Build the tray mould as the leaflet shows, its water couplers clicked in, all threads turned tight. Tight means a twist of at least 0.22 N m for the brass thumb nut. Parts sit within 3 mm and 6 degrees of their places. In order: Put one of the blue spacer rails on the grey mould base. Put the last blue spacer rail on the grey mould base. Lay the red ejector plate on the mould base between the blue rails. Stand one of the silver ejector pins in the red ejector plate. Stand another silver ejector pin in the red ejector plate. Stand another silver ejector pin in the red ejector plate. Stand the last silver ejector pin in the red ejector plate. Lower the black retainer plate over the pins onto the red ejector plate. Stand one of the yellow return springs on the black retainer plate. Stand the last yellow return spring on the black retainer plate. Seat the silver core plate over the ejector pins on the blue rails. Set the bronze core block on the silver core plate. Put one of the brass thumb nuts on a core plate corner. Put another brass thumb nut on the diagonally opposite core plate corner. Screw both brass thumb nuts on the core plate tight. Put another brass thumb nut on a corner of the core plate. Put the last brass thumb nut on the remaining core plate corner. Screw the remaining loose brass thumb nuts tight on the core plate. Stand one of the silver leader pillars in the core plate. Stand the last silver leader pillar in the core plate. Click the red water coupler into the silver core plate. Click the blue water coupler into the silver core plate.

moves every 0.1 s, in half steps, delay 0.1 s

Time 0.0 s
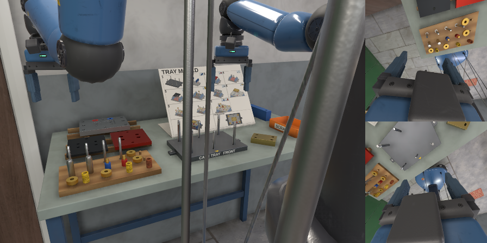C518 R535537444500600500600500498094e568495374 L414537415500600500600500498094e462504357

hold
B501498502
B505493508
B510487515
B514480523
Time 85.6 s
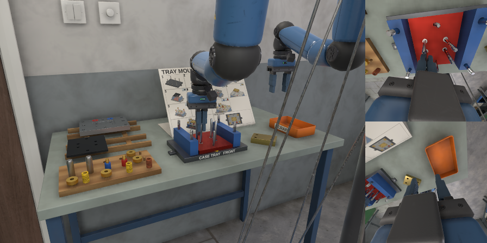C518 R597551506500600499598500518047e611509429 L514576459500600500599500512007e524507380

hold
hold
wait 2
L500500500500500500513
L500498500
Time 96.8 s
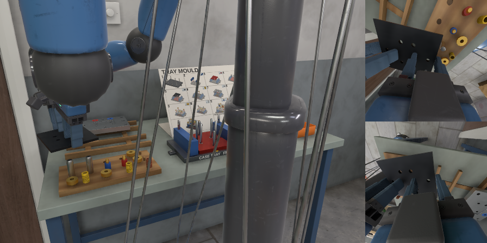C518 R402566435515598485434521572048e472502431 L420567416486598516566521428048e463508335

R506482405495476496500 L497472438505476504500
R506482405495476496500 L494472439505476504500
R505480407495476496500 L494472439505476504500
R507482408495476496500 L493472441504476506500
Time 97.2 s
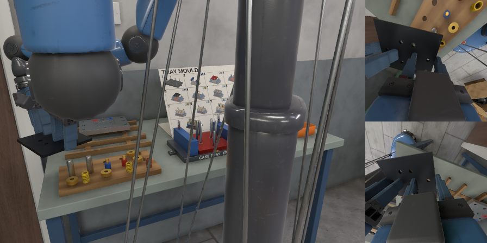C518 R400561413518598487421522557048e469501423 L421562398483598512579521443048e471509320

R508484415496478494500 L494474444504478506500
R510486429496482494500 L492478456504482506500
R512490448496486494500 L490482471504488506500
R512496470 L488486488504492506500
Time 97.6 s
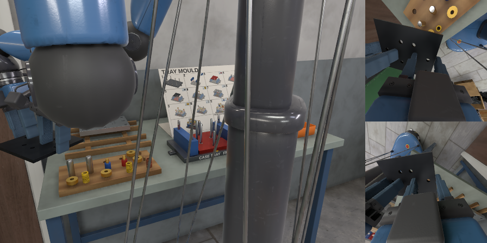C518 R399557399519598490414522546048e467500419 L422558387481598510586521454048e475508313

hold
hold
hold
hold
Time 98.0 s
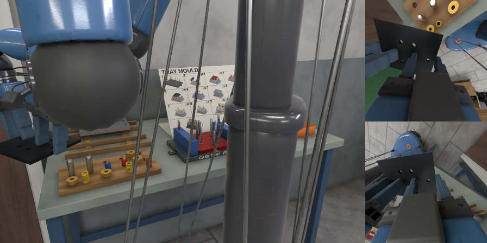C518 R399556396520598490413522544048e466499417 L422558384481598509588522457048e476508312

L490494506505500504500
B499498497
L488492507 B495493489
B491487478
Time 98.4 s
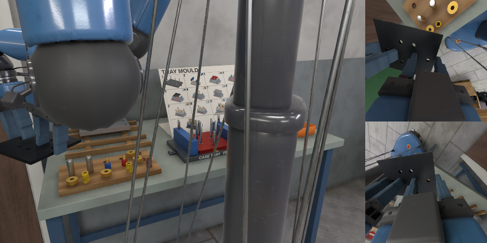C518 R400556397520598490413522544048e468499419 L423558385481598510587521456048e476508313

B486481469
B482475460
B478470452
B476467445
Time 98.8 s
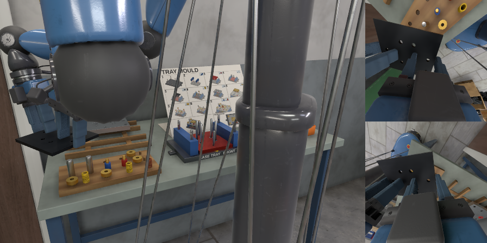C518 R410557411519597488417522552048e479499426 L432558397483598511583521448048e479508320

B473464439
B471462434
B469460432
B469460431
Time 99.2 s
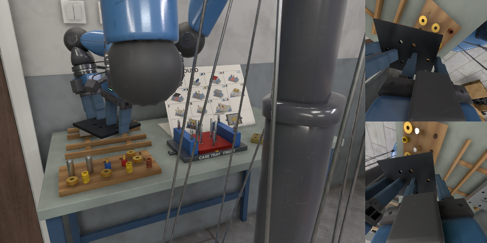C518 R436556438516597485428522566048e507499440 L456558421485598514572521434048e488508336

B469460431
B470461433
B471462436
B473465441
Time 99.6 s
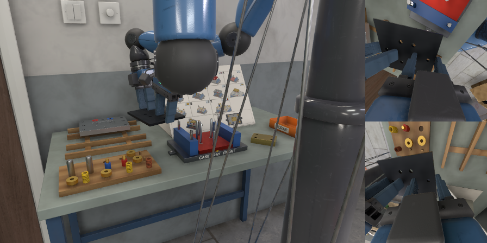C518 R473556462512597482444522580048e542499449 L488558441488598517557521420048e501508351

B476468446
B480472453
B484477462
B488483471
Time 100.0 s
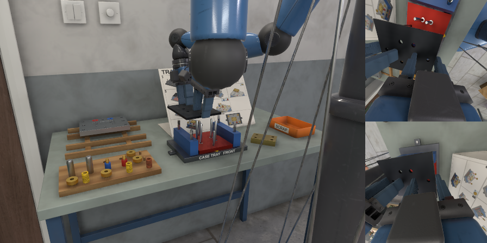C518 R505556475509598480458522588048e571499451 L516558452491598519543521412048e514508361

B492489481
B496495491
hold
hold
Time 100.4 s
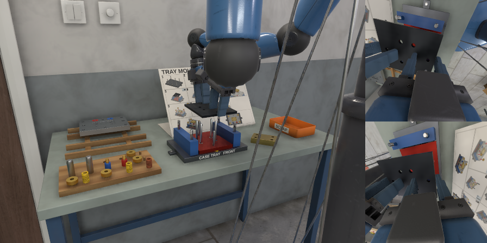C518 R517556478508598479463522590048e581499450 L527558455492598519537521409048e519508364

hold
hold
hold
L500492513
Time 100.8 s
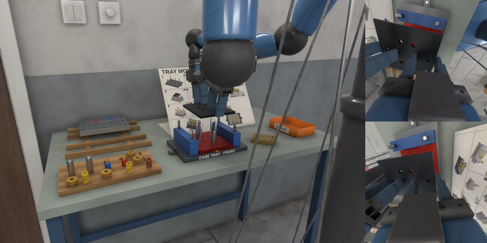C518 R516556478508598479463522590048e581499450 L526558455492598519537521410048e519508364

hold
hold
hold
R497512483495496497500 L487502509505496503500
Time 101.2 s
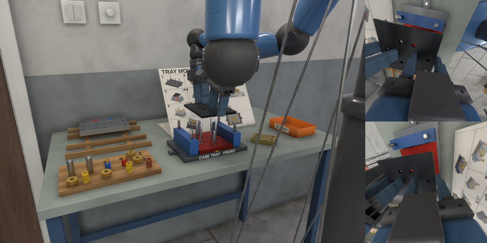C518 R517556478508598479463522590048e581499450 L527558455492598520537521410048e519508364

R491522478495494497500 L481512506
R494526479 L486516506507496503500
R502524483 L491514509
R507514486 L495506511
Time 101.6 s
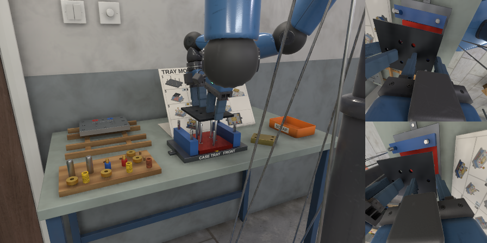C518 R514560477508598480461522589048e579498450 L525561454491598519539521410048e519508363

hold
R508504488
hold
hold
